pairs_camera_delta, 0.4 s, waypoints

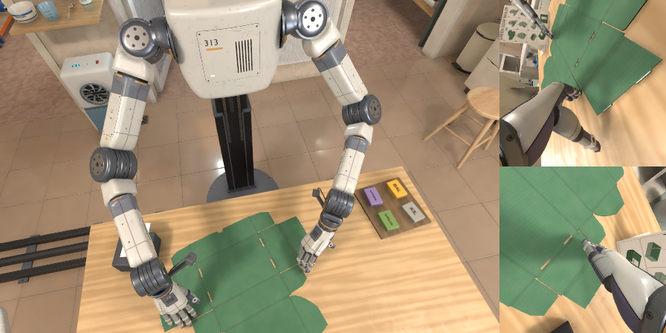R -225 376 864, -24 13 96, 47 88 0, 29, tips 55 104 74, 26 141 100, 3 155 101, -18 145 98, -40 121 88. L 224 292 931, 32 74 59, 88 -47 10, 96, tips 15 12 123, 21 -107 124, 4 -106 125, -13 -107 122, -28 -104 102. Base. Camera 1762, -4 -56 -82

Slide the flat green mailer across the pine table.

R: position x=+26 y=-34 z=+23 rotation rx=+0.2 ry=-4.3 rz=-6.3 grip=-3 thumb thumb_x=+0 thumb_y=+0 thumb_z=+0 index index_x=+0 index_y=+1 index_z=-2 middle middle_x=+2 middle_y=-4 middle_z=+3 ring ring_x=+0 ring_y=+0 ring_z=+0 little little_x=-1 little_y=+2 little_z=-3 | L: position x=+44 y=-27 z=+19 rotation rx=+0.1 ry=-2.3 rz=-4.1 index index_x=+2 index_y=+0 index_z=+1 | base forward=+0 left=+0 turn_left=+0.0
